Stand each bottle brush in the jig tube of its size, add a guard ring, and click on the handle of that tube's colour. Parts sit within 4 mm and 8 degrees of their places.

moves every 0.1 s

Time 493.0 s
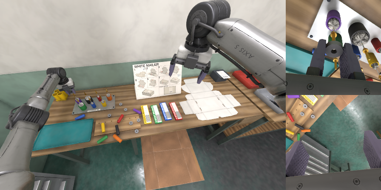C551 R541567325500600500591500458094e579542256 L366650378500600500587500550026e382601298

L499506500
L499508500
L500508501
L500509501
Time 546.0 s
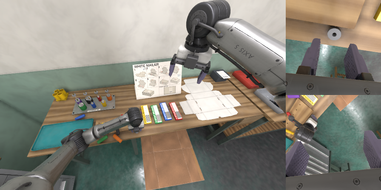C551 R541567325500600500591500458094e579542256 L490674317499600500598501517043e416642286

hold
L501503500
L501507499
L500513498
L500519499
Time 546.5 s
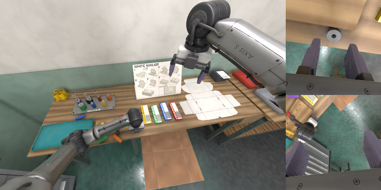C551 R541567325500600500591500458094e579542256 L490677316500600500598500517043e416643286

L500522499
L500521499
L500515500
L500508501500500499463
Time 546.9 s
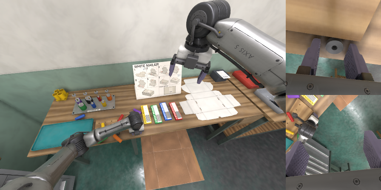C551 R541567325500600500591500458094e579542256 L490685316499600500598501517043e416645284

L500503501
hold
hold
hold
hold
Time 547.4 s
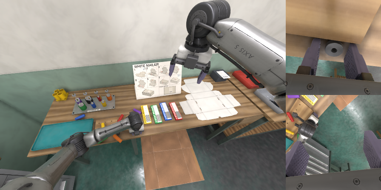C551 R541567325500600500591500458094e579542256 L490686316500600500598500517042e415645283

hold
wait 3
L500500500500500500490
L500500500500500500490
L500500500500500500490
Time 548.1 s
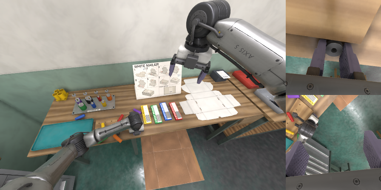C551 R541567325500600500591500458094e579542256 L490686316500600500598500517026e415645283

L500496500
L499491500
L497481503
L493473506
